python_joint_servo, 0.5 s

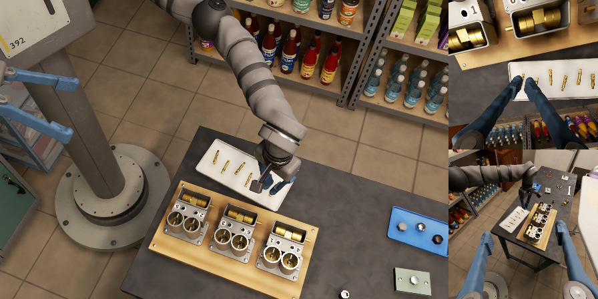R joints 74 54 -39 144 -128 91 0, 425 -88 1215, 57 62 -54, 80 -57 19, 124. L joints 79 15 -77 40 -139 108 -97, 713 200 891, 0 0 -100, -100 -5 0, 6. Camera 962 -204 1855, -36 35 -86, 70 72 0
right.servo_j([1.288, 0.936, -0.673, 2.510, -2.234, 1.585, -0.004])
right.gripper.move(0.124)
left.servo_j([1.384, 0.264, -1.339, 0.700, -2.428, 1.878, -1.698])
left.gripper.move(0.006)

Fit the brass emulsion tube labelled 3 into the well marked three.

left.servo_j([1.338, 0.243, -1.334, 0.652, -2.419, 1.810, -1.710])
left.gripper.move(0.010)
